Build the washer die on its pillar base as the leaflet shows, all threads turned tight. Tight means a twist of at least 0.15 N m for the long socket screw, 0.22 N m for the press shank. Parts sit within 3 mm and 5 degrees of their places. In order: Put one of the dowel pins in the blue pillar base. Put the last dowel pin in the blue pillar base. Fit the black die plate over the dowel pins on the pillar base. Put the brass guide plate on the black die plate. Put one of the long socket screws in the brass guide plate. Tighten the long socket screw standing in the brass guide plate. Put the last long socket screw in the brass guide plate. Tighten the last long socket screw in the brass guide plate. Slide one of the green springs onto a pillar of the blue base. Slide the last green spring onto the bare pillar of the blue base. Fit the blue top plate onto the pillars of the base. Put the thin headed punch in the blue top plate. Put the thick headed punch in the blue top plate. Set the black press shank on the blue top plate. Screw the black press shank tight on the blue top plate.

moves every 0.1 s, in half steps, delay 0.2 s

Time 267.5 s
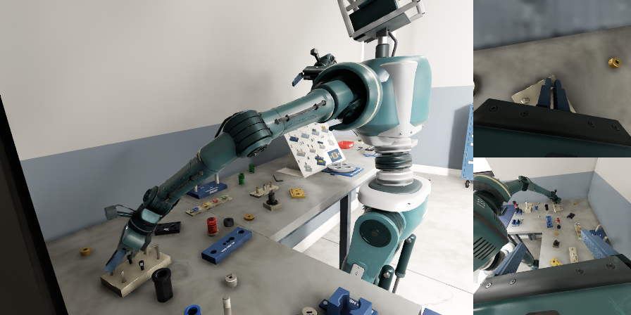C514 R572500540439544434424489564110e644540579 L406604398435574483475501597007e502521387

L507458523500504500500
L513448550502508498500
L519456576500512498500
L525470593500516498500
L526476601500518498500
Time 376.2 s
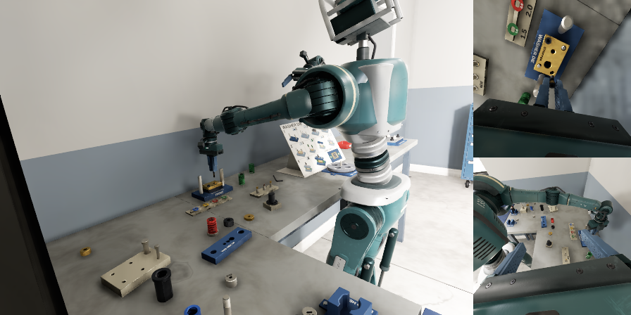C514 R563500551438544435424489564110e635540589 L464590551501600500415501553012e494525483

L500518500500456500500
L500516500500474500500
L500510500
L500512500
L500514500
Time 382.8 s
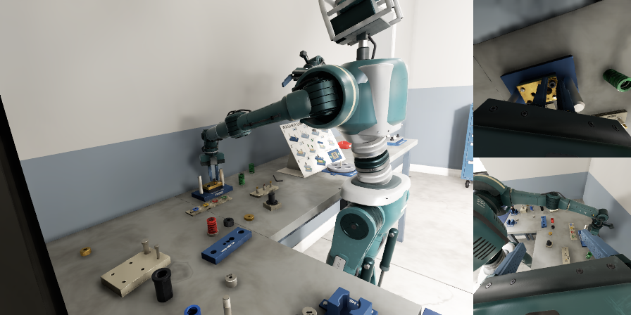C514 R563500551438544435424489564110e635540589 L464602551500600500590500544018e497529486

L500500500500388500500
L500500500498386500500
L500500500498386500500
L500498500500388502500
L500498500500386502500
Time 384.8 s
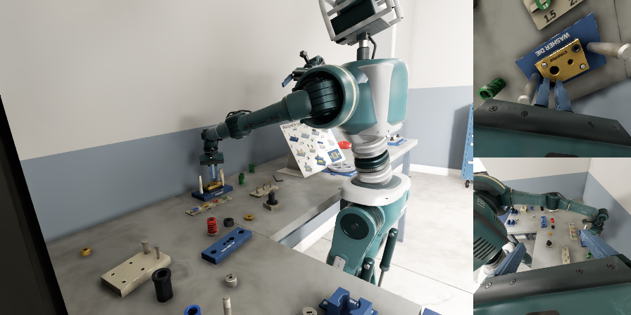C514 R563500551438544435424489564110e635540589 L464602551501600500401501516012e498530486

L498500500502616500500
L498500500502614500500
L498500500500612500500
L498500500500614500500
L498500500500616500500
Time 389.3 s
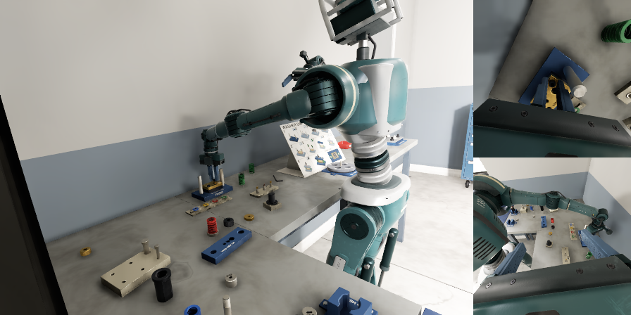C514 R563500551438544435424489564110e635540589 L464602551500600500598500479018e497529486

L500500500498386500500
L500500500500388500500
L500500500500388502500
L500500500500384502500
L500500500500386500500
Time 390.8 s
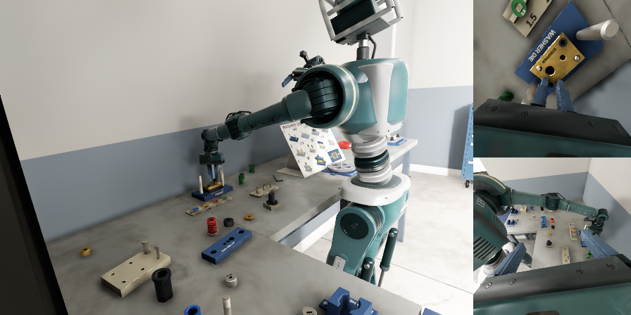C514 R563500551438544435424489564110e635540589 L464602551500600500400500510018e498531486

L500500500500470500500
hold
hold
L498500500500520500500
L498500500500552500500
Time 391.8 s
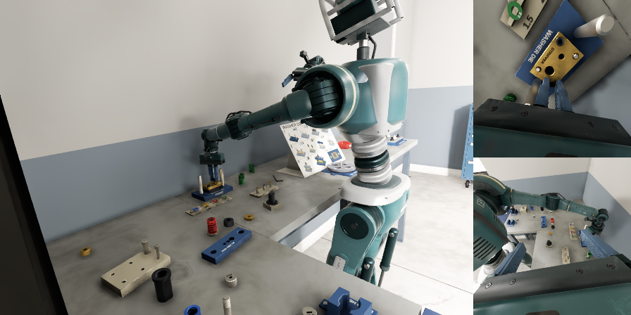C514 R563500551438544435424489564110e635540589 L464602551500600500416500555012e498530486

L498500500500614500500
L498500500500614500500
L498500500500614500500
L498500500500614500500
L498500500500614500500
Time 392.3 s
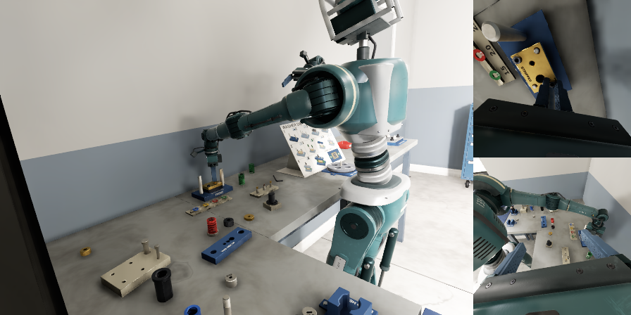C514 R563500551438544435424489564110e635540589 L464602551500600499510501600012e498530486

L498500500500612500500
L498500500500612500500
L498500500500614500500
L498500500500614500500
L498500500500614498500
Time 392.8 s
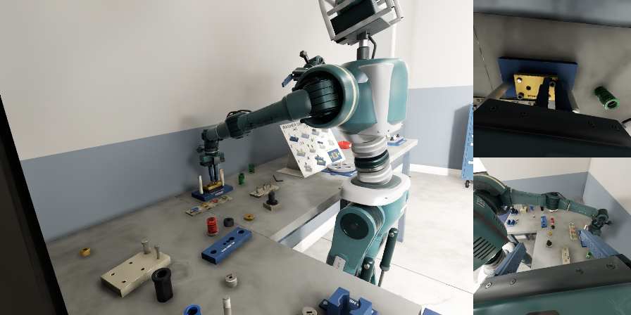C514 R563500551438544435424489564110e635540589 L464602551500600499592500538012e498529486

L498500500500612498500
L498500500500614500500
L498500500502616500500
L500500500502612500500
L500500500500614500500
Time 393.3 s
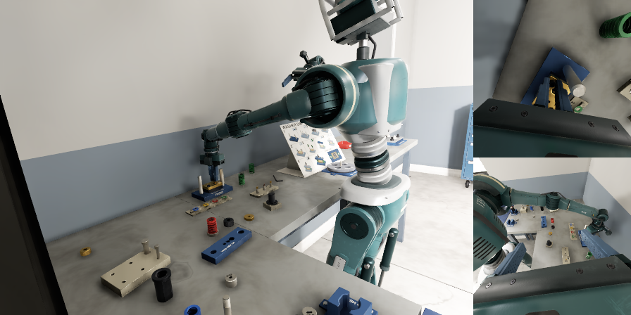C514 R563500551438544435424489564110e635540589 L464602551500600500576500435012e497529486

L500500500500614500500
L500500500500612500500
L500500500500614500500
L500500500500614500500
L500500500500606500500
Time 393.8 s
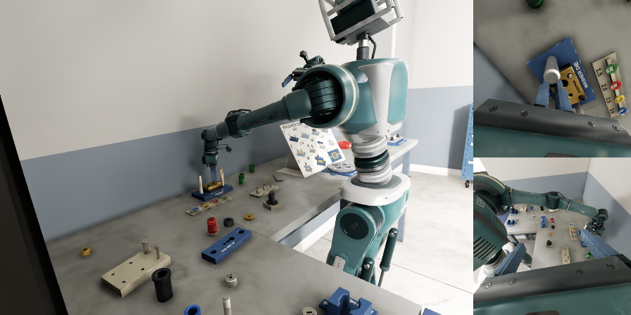C514 R563500551438544435424489564110e635540589 L464602551500600500478500402012e497529486

L500500500500592500500
L500500500500566500500
L500500500500530500500
hold
hold
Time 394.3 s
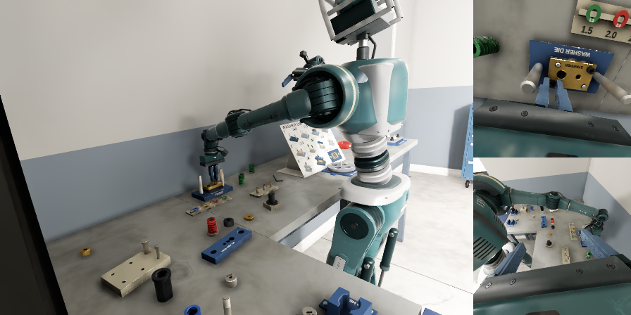C514 R563500551438544435424489564110e635540589 L464602551500600500420500440012e497529486

L500500500500500500510
L500500500500500500506
hold
L500500500
L500500500500494500500
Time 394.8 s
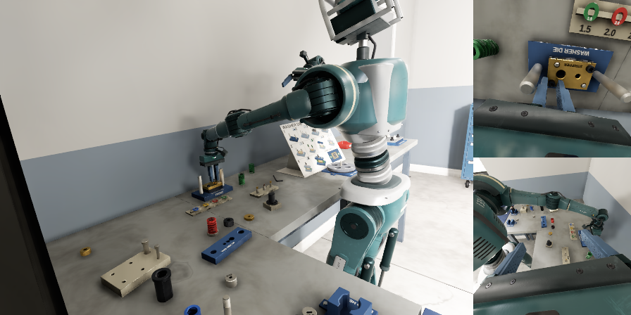C514 R563500551438544435424489564110e635540589 L464602551500600500420500440018e497529486

L500500500500466500500
L500500500500432500500
L500500500500408500500
L500500500500394500500
L500500500500390500500
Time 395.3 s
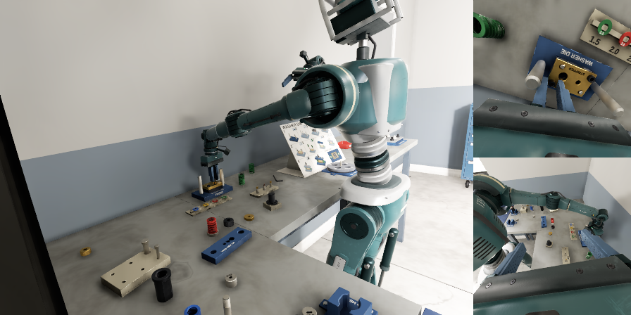C514 R563500551438544435424489564110e635540589 L464602551500600500455500411018e497529486

L500500500500386500500
L500500500500386500500
L500500500500388500500
L500500500500386500500
L500500500500384500500
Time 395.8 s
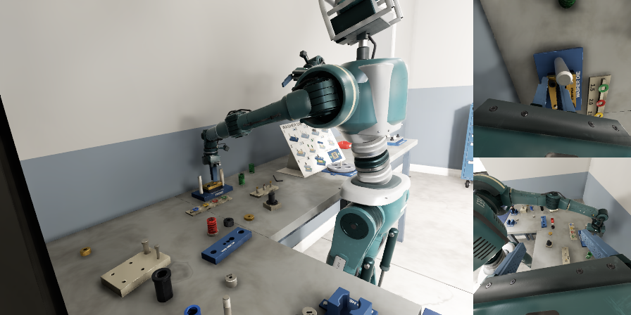C514 R563500551438544435424489564110e635540589 L464602551500600500557500418018e497529486

L500500500500386500500
L500500500500388500500
L500500500500386500500
L500500500500386500500
L500500500500386500500
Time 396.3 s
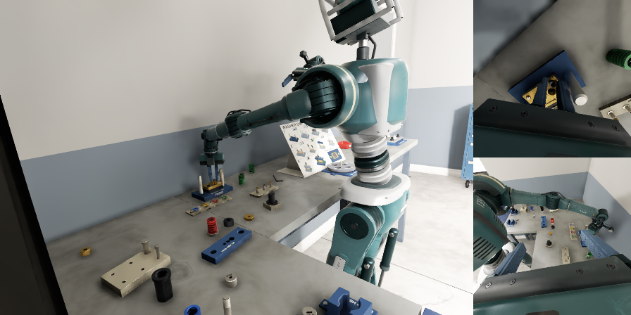C514 R563500551438544435424489564110e635540589 L464602551500600500599500512018e497529486

L500502500498386500500
L500502500498386500500
L500500500500386500500
L500500498500386500500
L500500498500386500500
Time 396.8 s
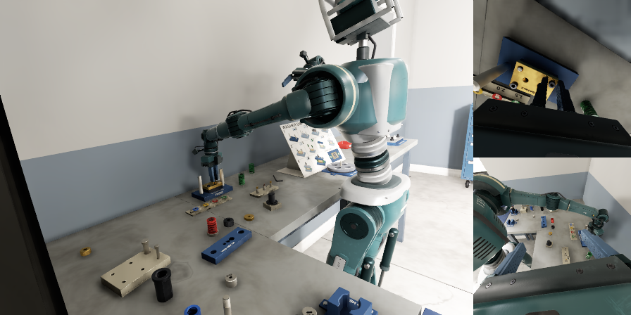C514 R563500551438544435424489564110e635540589 L464602551500600500535500594018e498529487

L500500500500386500500
L500500500500388500500
L500500500500388500500
L500500500498388500500
L500500500498388500500
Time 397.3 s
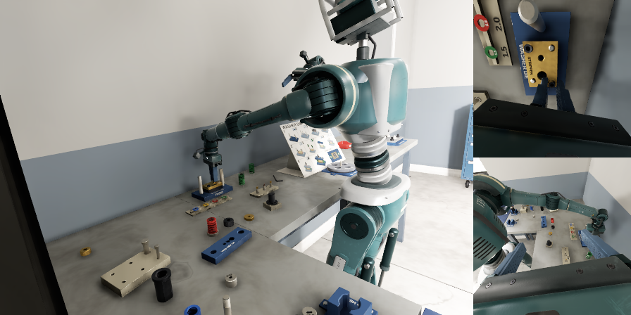C514 R563500551438544435424489564110e635540589 L464602551500600500433500574018e497530486

L502500500500390500500
L500500500500400500500
L498500500500418500482
L500498502500454500500
L500500500
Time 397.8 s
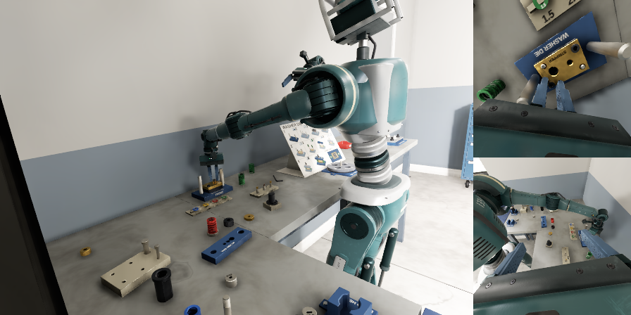C514 R563500551438544435424489564110e635540589 L464602551500600500401500488016e498530486

hold
L498500500500506500500
L498500500500534500500
L498500500500566500500
L498500500500592500500
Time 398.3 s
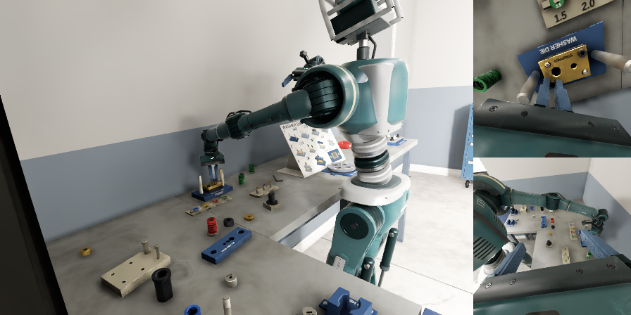C514 R563500551438544435424489564110e635540589 L464602551501600500400501492012e498530486

L498500500500606500500
L498500500502614500500
L498500500502614500500
L498500500500614500500
L498500500500614502500
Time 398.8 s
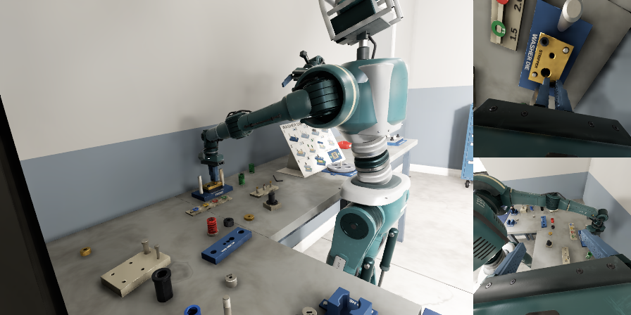C514 R563500551438544435424489564110e635540589 L464602551501600500439500579012e498530486

L498500500500614502500
L498500500500614500500
L500500500500614500500
L500500500500614500500
L498500500500614500500
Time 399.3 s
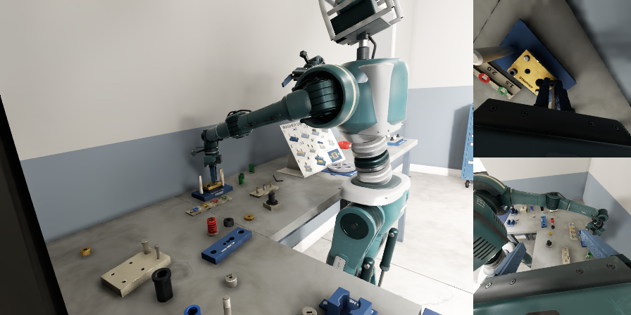C514 R563500551438544435424489564110e635540589 L464602551500600500541500591012e498529486

L498500500500612500500
L498500500500612500500
L500500500500612500500
L500500500500612500500
L498500500500614498500
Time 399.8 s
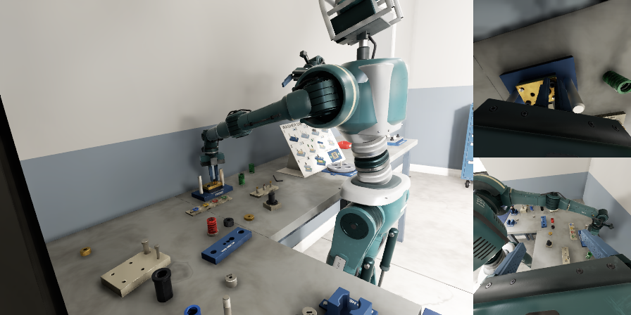C514 R563500551438544435424489564110e635540589 L464602551500600499600500506012e498529487

L498500500500614498500
L498500500500614500500
L498500500502614500500
L498500500502614500500
L498500500500614500500
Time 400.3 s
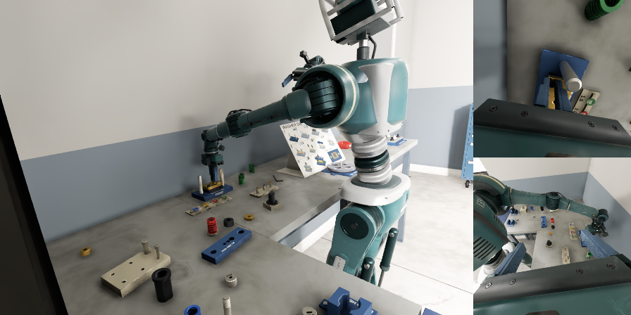C514 R563500551438544435424489564110e635540589 L464602551501600500552500414012e498529486

L498500500500612500500
L498500500500612500500
L498500500500610500500
L498500500500600500500
L498500500502580500500
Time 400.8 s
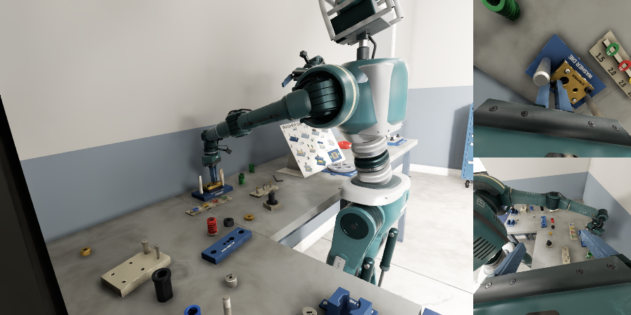C514 R563500551438544435424489564110e635540589 L464603551501600499449500414012e498529487

L498500500502546500500
L498500500500516500500
hold
hold
L498500500500498502510
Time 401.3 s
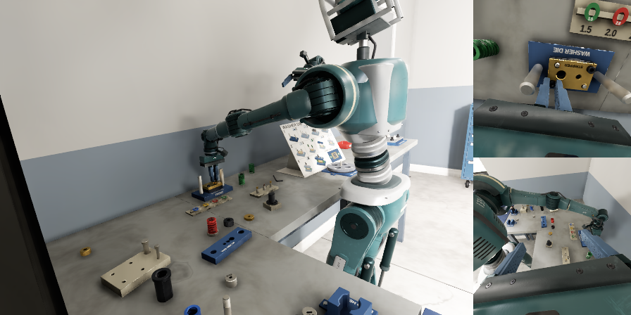C514 R563500551438544435424489564110e635540589 L464603551501600500420500440012e498529487

L498500500500498502507
hold
hold
L502500500500496500500
L502500500500466500500
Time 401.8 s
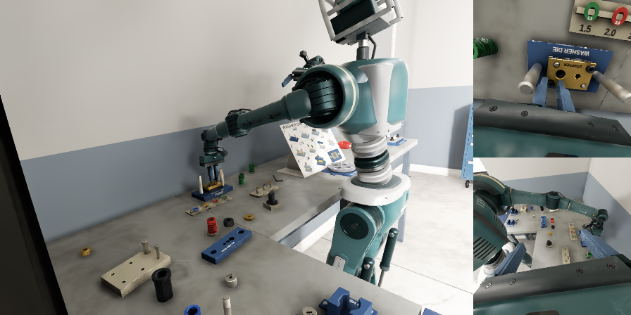C514 R563500551438544435424489564110e635540589 L464603551500600500420500440019e498528487

L500500500500434500500
L500500500500410500500
L500500500500392500500
L500500500500386500500
L502500500500386500500
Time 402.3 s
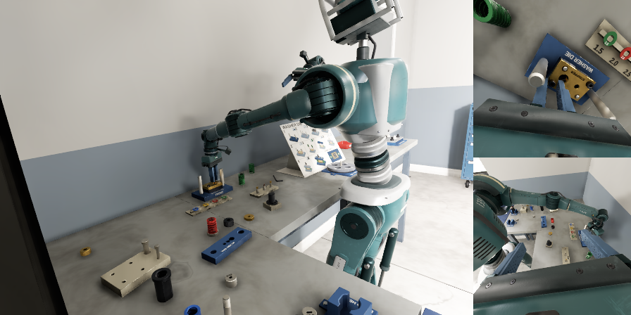C514 R563500551438544435424489564110e635540589 L464602551500600500474500403019e498529487

L500500500500386500500
L500500500500386500500
L500500500500386500500
L500500500500386500500
L500500500500386500500
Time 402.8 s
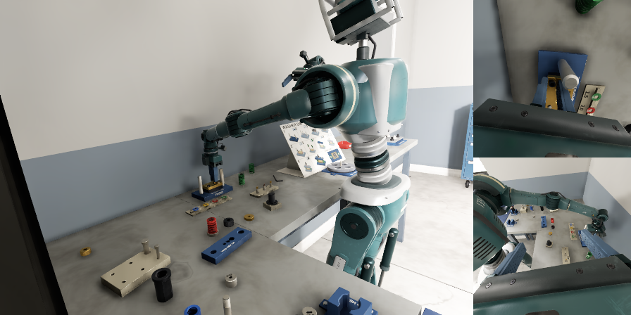C514 R563500551438544435424489564110e635540589 L464602551500600500574499432019e498529487

L500500500500388502500
L500500500500386502500
L500500500500386500500
L500500500500388500500
L500500500500388500500
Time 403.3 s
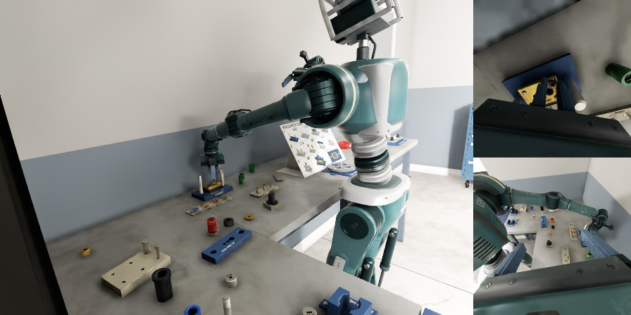C514 R563500551438544435424489564110e635540589 L464602551500600500594500535019e497529486

L500500500500386500500
L500500500500388500500
L500500500500386500500
L500500500500384500500
L500500500500388500500
